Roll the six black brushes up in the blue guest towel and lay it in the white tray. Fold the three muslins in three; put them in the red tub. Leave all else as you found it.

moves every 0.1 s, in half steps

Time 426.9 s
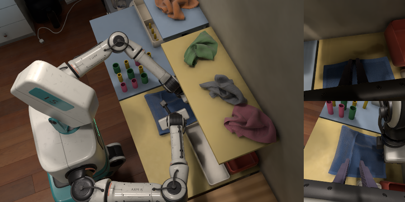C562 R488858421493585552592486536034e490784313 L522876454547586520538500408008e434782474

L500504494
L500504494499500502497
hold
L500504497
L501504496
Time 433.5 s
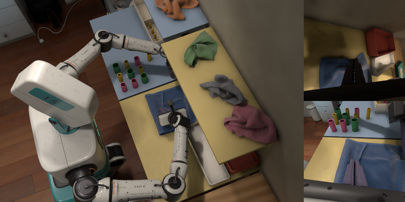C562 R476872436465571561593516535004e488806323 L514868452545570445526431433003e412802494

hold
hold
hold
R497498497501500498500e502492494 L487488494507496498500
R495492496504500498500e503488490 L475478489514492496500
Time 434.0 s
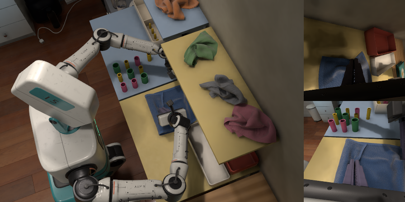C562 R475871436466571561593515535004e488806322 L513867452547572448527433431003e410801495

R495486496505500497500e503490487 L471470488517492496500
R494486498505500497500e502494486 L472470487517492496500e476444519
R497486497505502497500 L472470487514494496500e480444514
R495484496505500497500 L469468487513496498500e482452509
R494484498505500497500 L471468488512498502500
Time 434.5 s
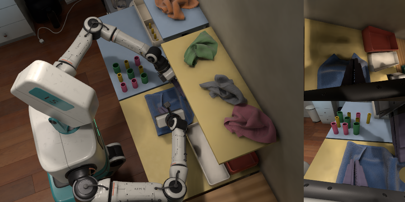C562 R474867435468569565593510535004e489804318 L505858448552576462529442424003e403786500

R496486499504500498500 L471468488510498503500
R494486498504500498500 L472468487507500504500
R494484498504500498500 L472468487507500504500
R494484498504500498500 L472468487509500505500
R495484496504500498500 L472468487509500505500
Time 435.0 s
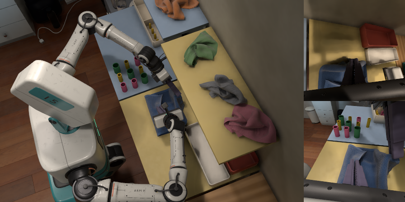C562 R472863434469567568593507535004e489802315 L497849444550581469531450419003e400778501

R495484496505500497500 L472468487509502505500
R496486499507500498500 L469468487509502505500
R496486499506500500500 L469468487509502508500
R497486497504500498500 L470468485508502509500
R497486497505500497500 L469468484508502509500e502468491
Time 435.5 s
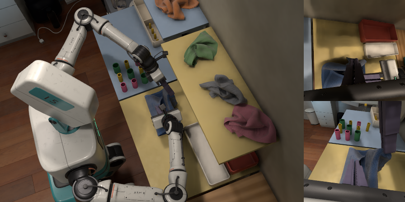C562 R471859433471564571593503535004e489801312 L489841441544586474533458415003e398772501

R497486497507500498500 L469470484508502509500
R497486497507500498500 L468470486509502511500
R500486500 L468470486509504511500
R499484502503500500500 L468470486510504513500
R499486502501500498500 L469472484508504515500
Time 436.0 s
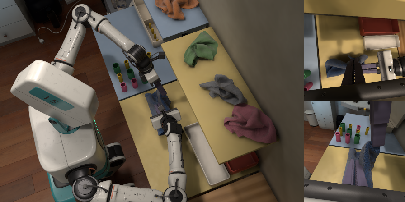C562 R471855433472561574594501535004e489801310 L480832437534592481534469411003e399764498

R500492500 L479484490
L493494496
L500500500499500502500
hold
L500500500502500501500
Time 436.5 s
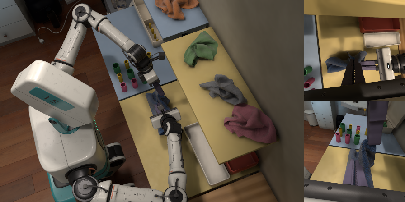C562 R471855433472562574594500535004e489800309 L478831436531593481535470411003e400762497

hold
hold
hold
hold
hold
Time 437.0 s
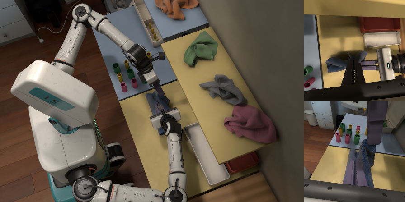C562 R471855433472562574594500535004e489800309 L478831436531593482535471411003e400762497

hold
hold
hold
hold
hold
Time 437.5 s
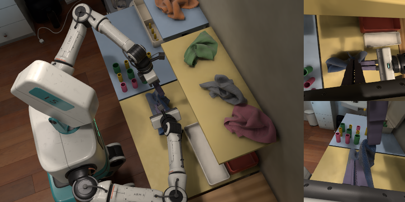C562 R471855433472562574594500535004e489800309 L478831436531593482535471411003e400762497

hold
hold
R509510502506504502500 L503502503
R516520506512506505500 L506504502
R517526504515504504500 L504506501
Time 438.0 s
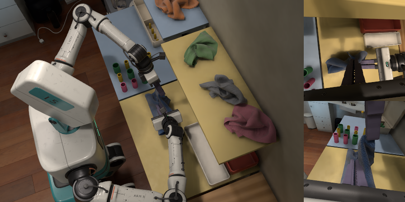C562 R473858434473557578594500533004e488804308 L479832436531593482535471411003e400762497

R515526504513504503500 L500506500499500502500
R512528505510502503500 L496506499
R509526505510500503500 L494506498497502503500
R506524502510500503500 L487508494496502505500
R504518501509502502500 L479508490493502505500
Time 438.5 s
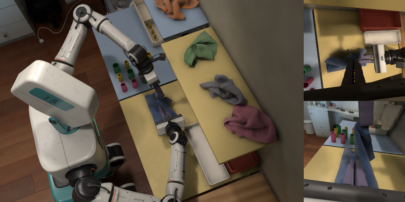C562 R476864435471548583595500532004e484817306 L477834435529593479535469411003e400764497

R503510500506502502500 L471508488492502506500
R503504500504500501500 L469508487494502508500e486500507
L469510487495504506500
L471508488496504505500
L481504492
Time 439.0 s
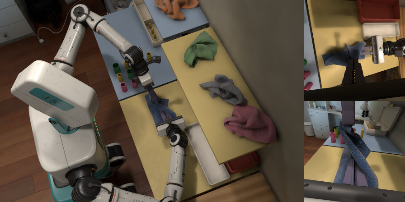C562 R476865435471545584595500532004e482820305 L469836432524593473534466412003e397765499

hold
hold
hold
hold
hold
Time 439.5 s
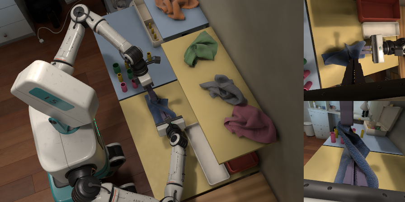C562 R476865435471545584595500532004e482820305 L469836432524593473534466412003e397765499

hold
hold
hold
hold
hold
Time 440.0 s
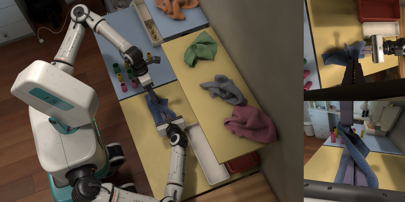C562 R476865435471545584595500532004e482820305 L469836432524593473534466412003e397765499

R500502500502500501500 L485506496499500504500
L472512489498502506500
R498504499 L469516487496502507500
R498504499503502500500 L471518488496502507500
L472522489498504509500
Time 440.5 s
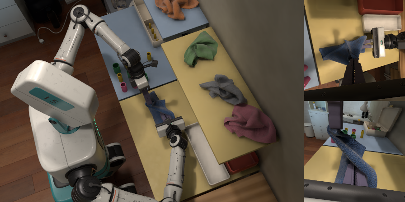C562 R475866434471544585595500532004e481822305 L462840429519594471534466412003e396767500

R500502500502500501500 L475522489
R500500500 L475524489498502506500
R500502500 L477526491498502506500
R500502500503500500500e501498498 L478526492498502506500
Re500500497 L482526493498502506500e502504501
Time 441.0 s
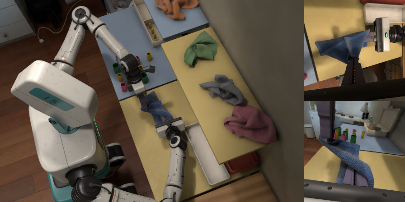C562 R475866434470542586595500533004e481823304 L457846427514594469534466412003e396770501

L488516495
R503500500500502500500
hold
hold
hold
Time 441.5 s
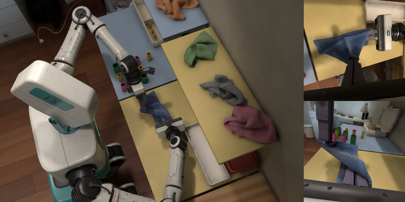C562 R475866434471542586595500532004e481823304 L455848426513594468534466412003e396770501

hold
hold
hold
hold
hold
hold
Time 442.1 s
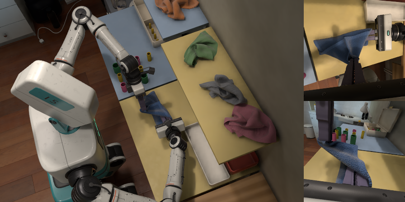C562 R475867434471542586595500532004e481823304 L455848426513594468534466412003e396770501

hold
hold
hold
hold
hold
L497502500
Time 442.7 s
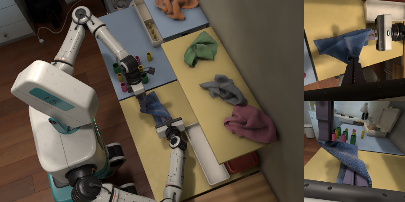C562 R475867434471542586595500532004e481823304 L455848426513594468534466412003e396770501

L493516496500500503500
L487532494499502504500
R502500501 L488540495498502506500
L490542497
R502498501 L494542498497502503500
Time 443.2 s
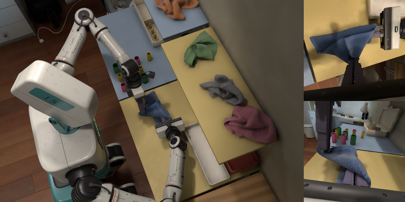C562 R475867434471542586595500532004e481823304 L453856425510594467534466413003e398773501

L496544499
R503498500 L497546500500502503500
L500542500500500503500e518512494
L499526502500500503500
hold
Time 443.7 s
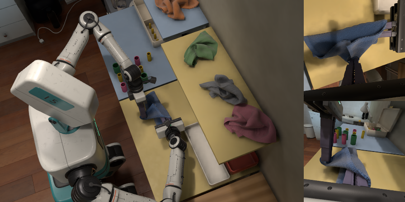C562 R474867434471542586595500532004e480823304 L453866425508594466534465413003e400777501

L497504500
hold
hold
hold
hold
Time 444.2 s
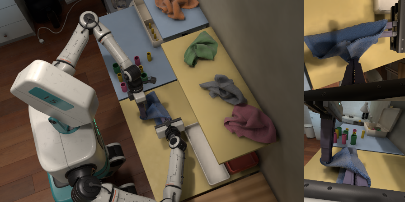C562 R474867434471542586595500532004e480823304 L453867425508594466534465413003e401777501

L503516503
L509528505
L510534506
L510534506
L505524504
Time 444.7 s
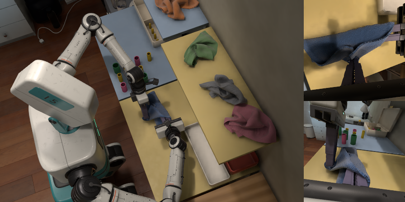C562 R474867434471542586595500532004e480823304 L456872426508594466534465413003e403781500

hold
hold
hold
L496504502
hold
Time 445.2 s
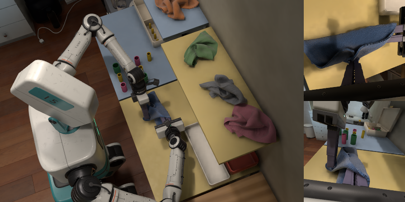C562 R474867434471542586595500532004e480823304 L456873426509594466534465413003e403781500

R504494501502500501511
hold
hold
hold
R505494504500502500500
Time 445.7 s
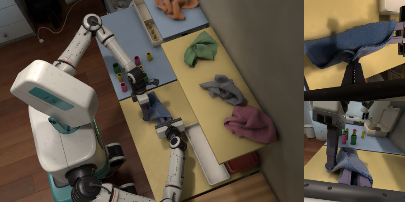C562 R474867434470542586595501533015e480823304 L456873426508594466534465413003e403781500

hold
hold
hold
hold
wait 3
R505492491
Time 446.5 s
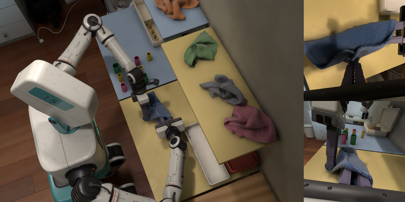C562 R475867434471542586595501532015e481823304 L456873426508594466534465413003e403781500

R509488484
R510484482
R508484481
R510484479
R511484478
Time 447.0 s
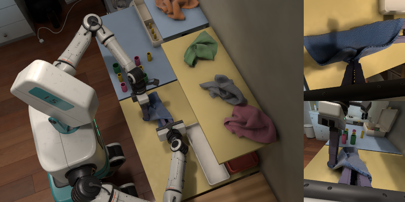C562 R476864429471542586595500532015e480821299 L456873426508594466534465413003e403781500

R512482471
R512478461
R513474456
R513476456
R513476456
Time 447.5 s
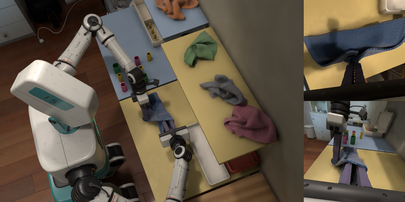C562 R480859419471542586595500532015e479818290 L456874426508594466534466413003e403781500

R513476456e494482464
R513476456e494480466
R515476458e490484465
R514476459e488488468
R512480461e489486472
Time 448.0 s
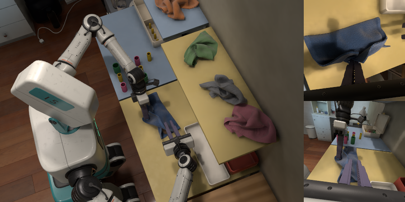C562 R484852407471542586595500532015e476814280 L456874426508594466534466412003e403781500

R508488475
hold
hold
R499500502
hold
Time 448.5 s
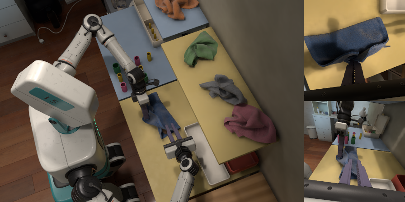C562 R485850404471542586595501532015e475812278 L456874426508594466534466412003e403781500

hold
hold
hold
hold
R484504513493490496523
R468510525485482493500
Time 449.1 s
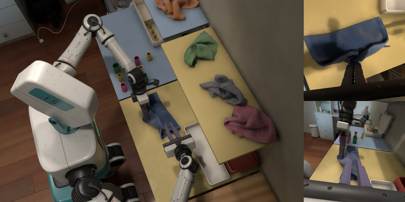C562 R482851406467546583593500537017e476812279 L456874426508594466534466412003e403781500

R463512531482478490500
R463512529482478490500
R463510529481480492500
R467510527482482493500
R479506516490488494500
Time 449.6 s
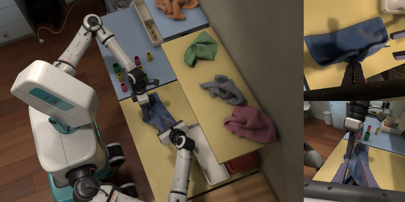C562 R473854414458561567585500553038e484808294 L456874426508594466534466412003e403781500

hold
hold
hold
R494508513e505494512
R486518525497500500500e508498528
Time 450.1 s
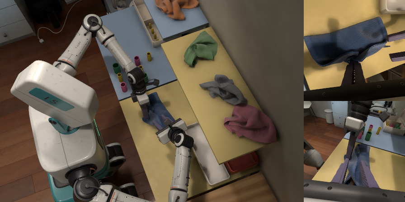C562 R472855416458562566584500554038e485807297 L456874426508594466534466412003e403781500

R486520532496500499500
R485522530497500497500
R485522530
R487520528498500499500
R491512516
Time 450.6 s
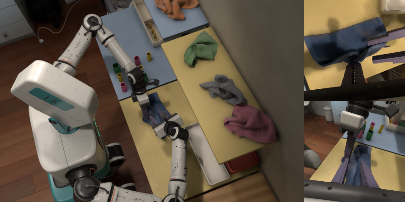C562 R468860423458564565584500554038e486809305 L456874426508594466534466412003e403781500

hold
R500500500
hold
R500500500500500500493
hold
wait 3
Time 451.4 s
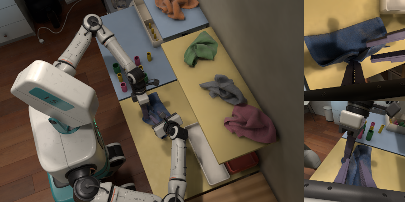C562 R467861424458564565584500554031e487809306 L456874426508594466534466412003e403781500

hold
R500498500500500500494
hold
hold
R500500500500500500493
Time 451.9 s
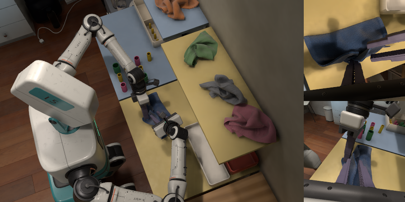C562 R467861424458564565584500554025e487809306 L456874426508594466534466412003e403781500

hold
R500500500500500500494
hold
R500500500500500500495
hold
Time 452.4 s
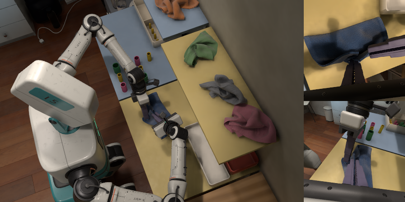C562 R467861424458564565584500554005e487809306 L456874426508594466534466412003e403781500

R500500500500500500495
hold
hold
hold
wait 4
R505488488 L500498500
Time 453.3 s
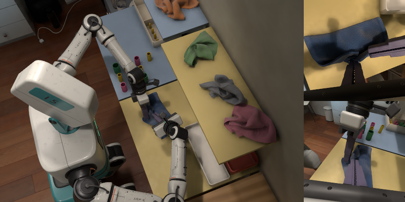C562 R467861423458564565584500554002e487809306 L456874426508594466534466412003e403781500

R508474478 L498496499
R508468472 L497494497
R506470471 L496494499
R505472470 L496494499
R503476466e497478469 L494492498
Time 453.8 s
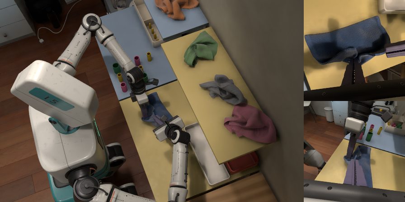C562 R469853415458564565584500554002e486805299 L455872426508594466534466413003e402781500

R496484462498500499500e494482464 L493490496
R490490463e491488464 L490488497
R483494464497500500500 L488488495499502502500
R480496465496500499500 L488490495
R476498466 L488492495500500503500
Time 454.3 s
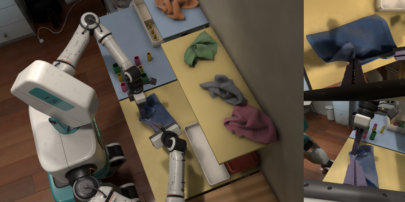C562 R465850406460566564584500553002e484802289 L452869425507594465534465413003e401779501

R473500467497498497500 L488494495
R473512470495498496500 L485498496
R477522475494500498500 L487502497e497494500
R480528480496500499500 L487504497e503494497
R482530484 L490504497
